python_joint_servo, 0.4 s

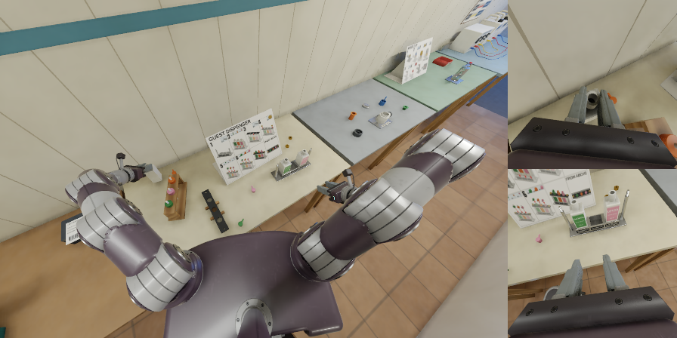R joints 63 29 33 116 96 46 2, 340 -379 1026, 68 25 -69, 34 -94 0, 38. L joints 42 68 21 50 84 42 55, 609 484 976, 76 -21 -61, -27 -96 0, 23. Torso joints 847. Base. Camera 14 -9 1712, 56 -8 -82, -14 -99 0
right.servo_j([1.094, 0.513, 0.580, 2.023, 1.676, 0.803, 0.036])
right.gripper.move(0.038)
left.servo_j([0.736, 1.191, 0.367, 0.877, 1.459, 0.739, 0.956])
left.gripper.move(0.023)
torso.move(0.847)
base.move(0.000, 0.000, 0.000)

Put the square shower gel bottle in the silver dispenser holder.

left.servo_j([0.737, 1.139, 0.368, 0.913, 1.441, 0.743, 0.978])
left.gripper.move(0.001)
